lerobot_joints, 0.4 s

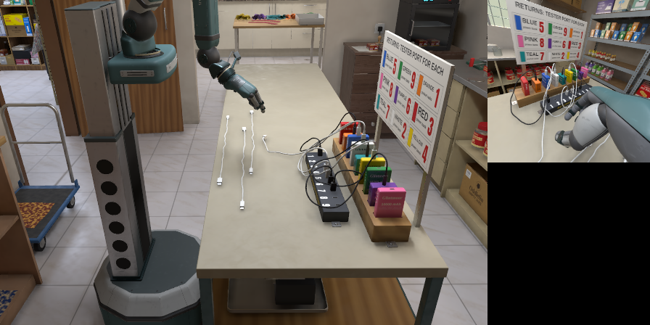R joints 23 34 146 -47 46, 464 -136 183, 46 28 -85, 53 -85 1, 14, tips 15 26 124, 15 67 125, 6 44 75. Torso joints 800. Base. Camera 438 -1443 639, -2 89 -45, 100 1 -1
{"j1.pos": 23.2, "j2.pos": 33.8, "j3.pos": 145.7, "j4.pos": -47.5, "j5.pos": 46.0, "grip.pos": 15, "thumb_x.pos": 14.8, "thumb_y.pos": 26.1, "thumb_z.pos": 124.3, "index_x.pos": 15.2, "index_y.pos": 67.1, "index_z.pos": 125.4, "middle_x.pos": 6.2, "middle_y.pos": 43.5, "middle_z.pos": 74.6, "t1.pos": 800.3, "forward.pos": 0.0, "left.pos": 0.0, "turn_left.pos": 0.0}

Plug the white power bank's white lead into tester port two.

{"j1.pos": 12.9, "j2.pos": 33.2, "j3.pos": 143.8, "j4.pos": -40.8, "j5.pos": 33.3, "grip.pos": 15, "thumb_x.pos": 14.9, "thumb_y.pos": 25.9, "thumb_z.pos": 124.4, "index_x.pos": 15.0, "index_y.pos": 67.5, "index_z.pos": 125.4, "middle_x.pos": 6.5, "middle_y.pos": 43.4, "middle_z.pos": 74.7, "t1.pos": 800.3, "forward.pos": 0.0, "left.pos": 0.0, "turn_left.pos": 0.0}
